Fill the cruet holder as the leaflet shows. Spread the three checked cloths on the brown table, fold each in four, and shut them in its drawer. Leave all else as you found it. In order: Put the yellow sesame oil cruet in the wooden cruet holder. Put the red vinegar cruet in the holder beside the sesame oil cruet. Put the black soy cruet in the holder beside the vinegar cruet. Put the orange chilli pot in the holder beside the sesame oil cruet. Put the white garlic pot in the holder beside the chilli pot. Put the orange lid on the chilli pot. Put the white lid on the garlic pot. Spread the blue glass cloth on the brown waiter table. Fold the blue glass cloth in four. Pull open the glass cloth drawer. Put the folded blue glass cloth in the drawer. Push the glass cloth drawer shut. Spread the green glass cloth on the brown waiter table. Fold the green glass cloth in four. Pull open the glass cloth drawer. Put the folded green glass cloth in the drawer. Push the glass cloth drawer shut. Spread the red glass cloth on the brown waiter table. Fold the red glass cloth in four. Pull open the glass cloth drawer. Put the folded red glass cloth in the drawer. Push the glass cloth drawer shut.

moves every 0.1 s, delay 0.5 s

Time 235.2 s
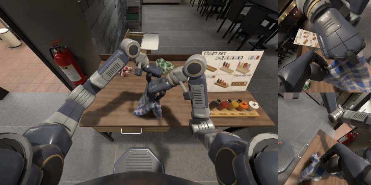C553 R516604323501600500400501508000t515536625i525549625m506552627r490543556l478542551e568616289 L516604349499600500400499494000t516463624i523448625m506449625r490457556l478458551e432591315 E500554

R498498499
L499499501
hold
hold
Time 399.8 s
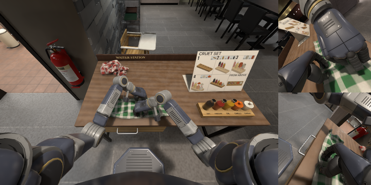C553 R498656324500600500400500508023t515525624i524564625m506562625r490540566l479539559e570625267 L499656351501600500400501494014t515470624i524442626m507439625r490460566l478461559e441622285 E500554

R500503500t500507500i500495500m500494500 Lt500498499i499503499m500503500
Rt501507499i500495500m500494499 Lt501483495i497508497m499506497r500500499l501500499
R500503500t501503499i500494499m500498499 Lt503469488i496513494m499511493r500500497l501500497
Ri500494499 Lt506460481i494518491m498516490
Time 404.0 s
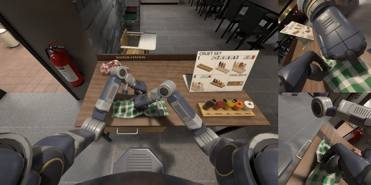C553 R499638323500600500400500508000t514537624i522550625m506551626r490543556l478542551e573621276 L499639350500600500400500494000t512463624i524452625m508448624r489457556l478459551e442619290 E500554

R500497498 L500496500
R501493499 L500492501
R501488499 L501487501
R502484499 L502483500
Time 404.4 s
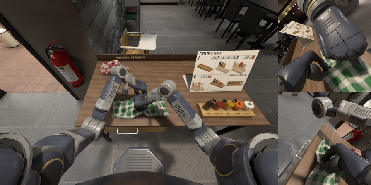C553 R499638323500600500400500508000t514537624i522550625m506551626r490543556l478542551e573621276 L499639350500600499400500494000t512463624i524452625m508448624r489457556l478459551e442619290 E500554

R502480498 L502479500
R502478498 L502476501
R502478499 L502476501
R502477499e506487517 L502476501
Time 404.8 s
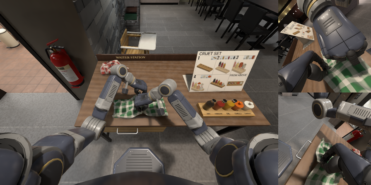C553 R499635323500600500400500508000t514537624i522550625m506551626r490543556l478542551e573620277 L499636350499600499400499494000t512463624i524452625m508448624r489457556l478459551e442618291 E500554

R502477498 L502475501501500499500
R503477498 L502475500
R502477498 L502476500
R502477498 L502476501
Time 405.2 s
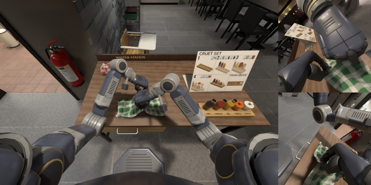C553 R500627324500600500400500508000t514537624i522550625m506551626r490543556l478542551e575617282 L500627350499600500400499494000t512463624i524452625m508448624r489457556l478459551e443616295 E500554

R504478499 L503476501
R505478499 L505476501
R507479498 L507477500
R509480498 L508478500
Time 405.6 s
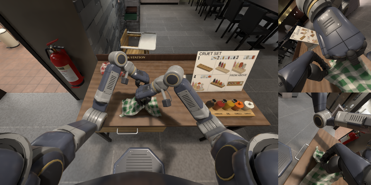C553 R501617323500600500400500508000t514537624i522550625m506551626r490543556l478542551e577612288 L501617350500600500400500494000t512463624i524452625m508448624r489457556l478459551e444612299 E500554

R511480498 L510479500
R512481498e513484508 L512480500
R514485498e519482504 L514483500
R517488498e517486500 L517487500
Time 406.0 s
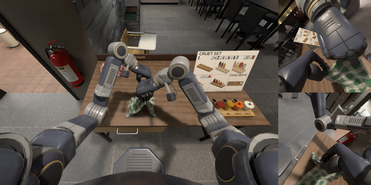C553 R503608324500600500400500508000t514537624i522550625m506551626r490543556l478542551e578607294 L503609351500600500400500494000t512463624i524452625m508448624r489457556l478459551e446607304 E500554

R519492498e518489495 L519490500
R520495498e520490492 L520493500
R521497498e518494489 L521496500
R522498498e518494488 L521498500
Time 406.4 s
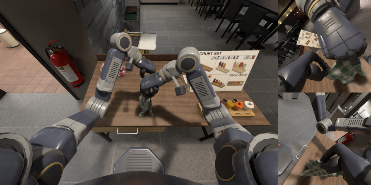C553 R508599324500600500400500508000t514537624i522550625m506551626r490543556l478542551e581602298 L508599350500600500400500494000t512463624i524452625m508448624r489457556l478459551e449602309 E500554

R520499498e519492487 L519498500
R516500498e514495489 L516498501
R511500499 L511499501
R507500499 L506500500
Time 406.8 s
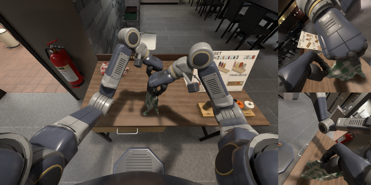C553 R515596324500600500400500508000t514537624i522550625m506551626r490543556l478542551e589597296 L515596350500600500400500494000t512463624i524452625m508448624r489457556l478459551e454598311 E500554

L502499500
hold
hold
hold
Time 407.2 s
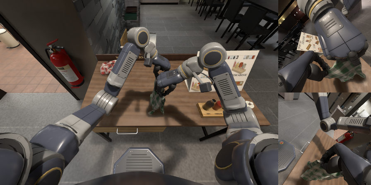C553 R524596323500600500400500508000t514537624i522550625m506551626r490543556l478542551e596594291 L524595350500600500400500494000t512463624i524452625m508448624r489457556l478459551e458595312 E500554

hold
hold
hold
hold
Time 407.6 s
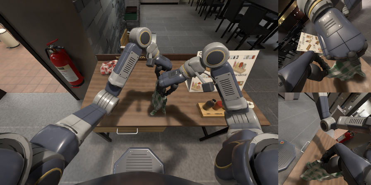C553 R526596324500600500400500508000t514537624i522550625m506551626r490543556l478542551e597595290 L526595350500600500400500494000t512463624i524452625m508448624r489457556l478459551e459595312 E500554

hold
hold
hold
hold
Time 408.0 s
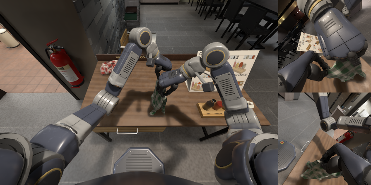C553 R526596324500600500400500508000t514537624i522550625m506551626r490543556l478542551e597595290 L526595350500600500400500494000t512463624i524452625m508448624r489457556l478459551e459595312 E500554

hold
hold
hold
hold
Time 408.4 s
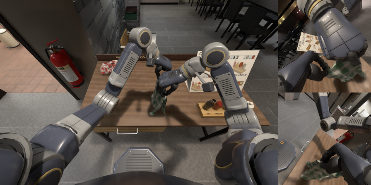C553 R526596324500600500400500508000t514537624i522550625m506551626r490543556l478542551e597595290 L526595350500600500400500494000t512463624i524452625m508448624r489457556l478459551e459595312 E500554

hold
hold
hold
hold
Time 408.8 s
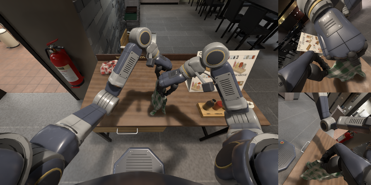C553 R526596324500600500400500508000t514537624i522550625m506551626r490543556l478542551e597595290 L526595350500600500400500494000t512463624i524452625m508448624r489457556l478459551e459595312 E500554

hold
hold
hold
hold
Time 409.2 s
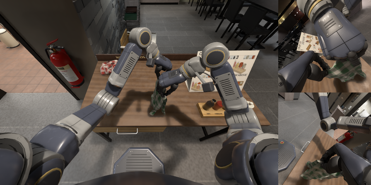C553 R526596324500600500400500508000t514537624i522550625m506551626r490543556l478542551e597595290 L526595350500600500400500494000t512463624i524452625m508448624r489457556l478459551e459595312 E500554

R498503498 L498502500
R496506498 L496505500
R494510498500500499500 L493510500
R492514498 L491513500
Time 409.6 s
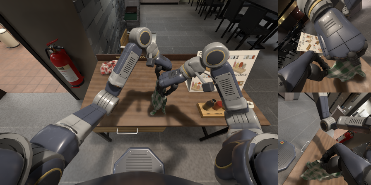C553 R526596324500600500400500508000t514537624i522550625m506551626r490543556l478542551e597595290 L526595350500600500400500494000t512463624i524452625m508448624r489457556l478459551e459595312 E500554

R488515498 L488514500
R485513498 L484513500
R481510498 L480509500
R478508498 L478506501
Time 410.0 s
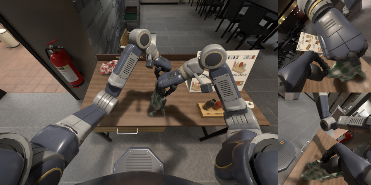C553 R525597324500600500400500508000t514537624i522550625m506551626r490543556l478542551e597596289 L525597350500600500400500494000t512463624i524452625m508448624r489457556l478459551e458596311 E500554

R478507498 L477506501
R478507498 L477507500
R478508498 L478508500
R479509498 L479508500
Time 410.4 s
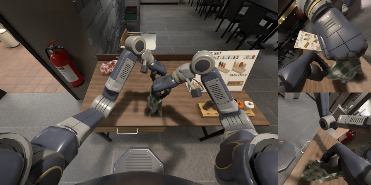C553 R520603323501600500400501508000t514537624i522550625m506551626r490543556l478542551e594599289 L520603350500600500400500494000t512463624i524452625m508448624r489457556l478459551e455600309 E500554

R481511498e492502505 L480510500
R481513498e493502503 L481512500
R482514498 L481513501
R482515498 L482513500
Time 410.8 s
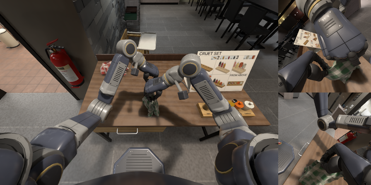C553 R512606324501600500400501508000t514537624i522550625m506551626r490543556l478542551e590600292 L512606350500600500400500494000t512463624i524452625m508448624r489457556l478459551e450604306 E500554

R482515498 L482514500
R483515498 L482514501
R483516498 L482514501
R483516498 L482514500
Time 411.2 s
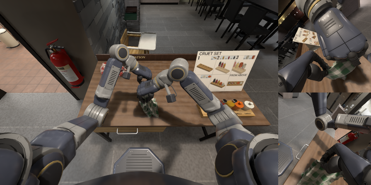C553 R502612324501600500400501508000t514537624i522550625m506551626r490543556l478542551e586601295 L503612350500600500400500494000t512463624i524452625m508448624r489457556l478459551e446608303 E500554

R483515497 L483515500
R483515498 L483514500
R483516498 L483514500
R483516498 L482514501
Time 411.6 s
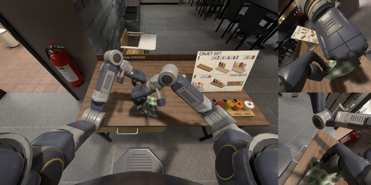C553 R496617324501600500400501508000t514537624i522550625m506551626r490543556l478542551e582603296 L496617351500600500400500494000t512463624i524452625m508448624r489457556l478459551e442612299 E500554

R483515498 L482515501
R483515498 L483515501
R483516498 L483514500
R483516498 L482514500
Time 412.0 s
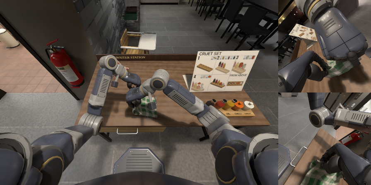C553 R488625324501600500400501508000t514537624i522550625m506551626r490543556l478542551e578606296 L488625351500600500400500494000t512463624i524452625m508448624r489457556l478459551e439616294 E500554

R483516498 L483514500
R483516498e491501504 L483514501
R483516498 L483515500
R484515498 L483514500
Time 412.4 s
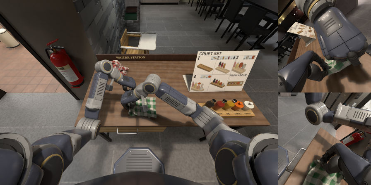C553 R481631324501600500400501508000t514537624i522550625m506551626r490543556l478542551e573608297 L481632351500600500400500494000t512463624i524452625m508448624r489457556l478459551e436618290 E500554

R483515497 L482514500
R483515497 L482514500
R483515498 L482513501
R483515498 L483513501
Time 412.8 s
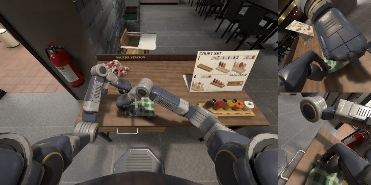C553 R474637324501600500400501508000t514537624i522550625m506551626r490543556l478542551e569608298 L474637351501600500400501493000t512463624i524452625m508448624r489457556l478459551e434620287 E500554

R482514498 L482513500
R482514498 L482512500
R484512498 L484510501
R488510498 L486508501
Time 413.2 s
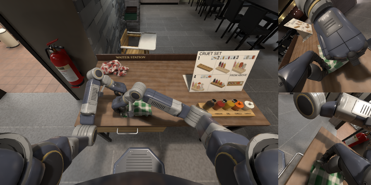C553 R466644324501600500400501508000t514537624i522550625m506551626r490543556l478542551e563609299 L466644351500600500400500493000t512463624i524452625m508448624r489457556l478459551e433622283 E500554

R492507498 L490506500
R495505498 L494503500
R497502498 L497501501
hold
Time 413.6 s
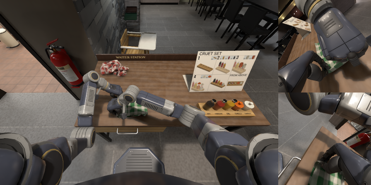C553 R458650324501600500400501508000t514537624i522550625m506551626r490543556l478542551e557609301 L459650351501600500400501493000t512463624i524452625m508448624r489457556l478459551e431623281 E500554

R501501498
hold
Rt506535482
Rt504525489i499492496m500491494r500499502l500499501 Lt506474489i496509496m497508495r500500502l500500501
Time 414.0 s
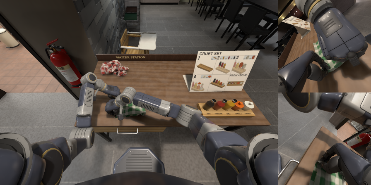C553 R455653324501600500400501508000t514537624i522550625m506551626r490543556l478542551e554609301 L455653351501600500400501493000t512463624i524452625m508448624r489457556l478459551e430623280 E500554

Rt502504497i501508500m501507498r500498506l501499503 Lt504496497i500492500m499493499r500501504l501501503
Rt501488500i501516501m500518500r500497506l501497506 Lt503512500i501482501m499483501r501502508l501502507
Rt501484501i501519500m499518500r500499507l501498507 Lt503516501i500481501m500483501
Rt500485501 Lt501515501i499484499r500501505
Rt500494500i500506500m500504500r500501503l500500502 Lt500506500i499493499m500496500l500500502
Ri500501500l500500501 Lt500501500i500498499
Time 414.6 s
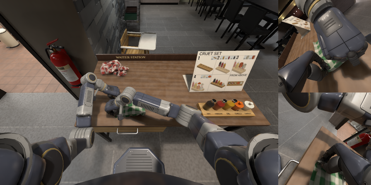C553 R454652324501600500400501508000t514537624i522550625m506551626r490543556l478542551e554609301 L455653351500600500400500493000t512463624i524452625m508448624r489457556l478459551e430623281 E500554

Rr500500501
hold
hold
hold
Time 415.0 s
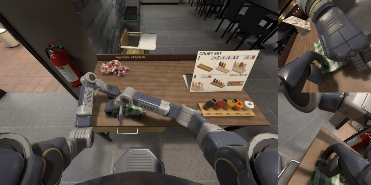C553 R454653324501600500400501508030t515524624i524569625m506570625r490540565l479539559e554609301 L454653351500600500400500493030t515476624i524431626m506430625r490460565l479461558e430623281 E500554

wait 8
L501499499
L502499499
hold
hold
hold
R500492499 L500494499
R499483498 L499488499
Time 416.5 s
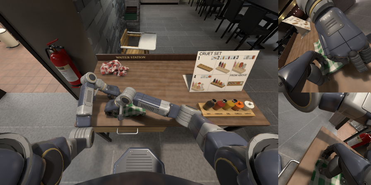C553 R455653324501600500400501508033t515523624i524571625m506571625r490540566l479539560e554609301 L455653351500600500400500493033t515477624i524429625m507429625r490460566l478461559e430623281 E500554

R499473498 L497481499
R502468498500501501500e502489510 L496475499
R512471498501506503500 L495474498499498501500
R524478498502513504500 L493476497499495501500
R532484496502516505500 L489481496500492500500
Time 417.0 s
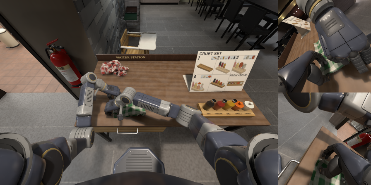C553 R454652324501600500400501508033t515523624i524571625m506571625r490540566l479539560e554609301 L455652351500600500400500494033t515477624i524429625m507429625r490460566l478461559e430622281 E500554

R535486496502517506500 L487485495500489500500
R535487496502517505500 L486488495500488500500
R535488497502517505500e521517464 L485489495500488500500
R535489497502517505500 L484489495500488500500
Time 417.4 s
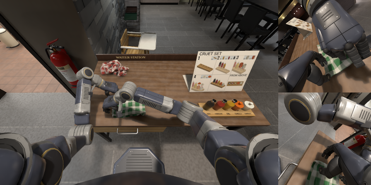C553 R456640323499600501401499512033t515523624i524571625m506571625r490540566l479539560e556606303 L453642351500600500400500492032t515477624i524429625m507429625r490460566l478461559e429621284 E500554

R534489497502517505500 L485489495500488500500
R533490498503516504500 L485489495500488500500
R531493499504516504500e502513454 L486489494500488500500
R528495501506516504500e507506460 L487490494500487500500
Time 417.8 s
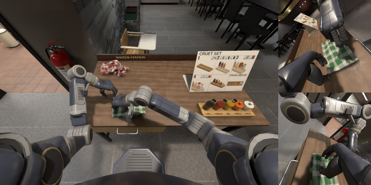C553 R470633322491599505407489536033t515523624i524571625m506571625r490540566l479539560e567615290 L447635350500600500403500477032t515477624i524429625m507429625r490460566l478461559e428621282 E500554

R525497503508516503500e518498471 L489491493500487500500
R524499504508516503500 L492493492500488501500
R524499503508515504500 L495494490500488501500
R523499503508515504500 L497495489500488500500
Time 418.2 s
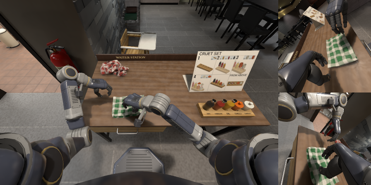C553 R485628322485598512421480558033t515523624i524571625m506571625r490540566l479539560e572623270 L440631348500600500408500460032t515477624i524429625m507429625r490460566l478461559e427622280 E500554

R523500503508515503500 L498495488500488500500
R522500503508515503500 L498496488500488500500
R522500503508516504500e517489488 L499496489500488500500
R523499504508516504500e516488494 L499496489500488500500
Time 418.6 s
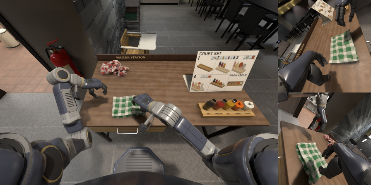C553 R496626324484595527439469573033t515523624i524571625m506571625r490540566l479539560e579623256 L435627345500600500418500443032t515477624i524429625m507429625r490460566l478461559e428624277 E500554

R523499504508516504500e513490496 L499496488500488500500
R522499504508516504500e512490503 L498496488500488500500
R521499504508515504500e514489515 L498496488500488500500
R519499504507513503500e513489521 L498496490500489500500
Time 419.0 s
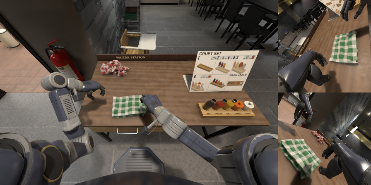C553 R506626326486590542459456580033t515523624i524571625m506571625r490540566l479539560e589618247 L434625341500600500430500428032t515477624i524429625m507429625r490460566l478461559e430626273 E500554

R516499503506511503500e509492520 L499497492500491500500
R511498502505509502500e504495514 L499498494500494500500
R507499501503506501500e501498508 L500499495499497500500
Re500500504
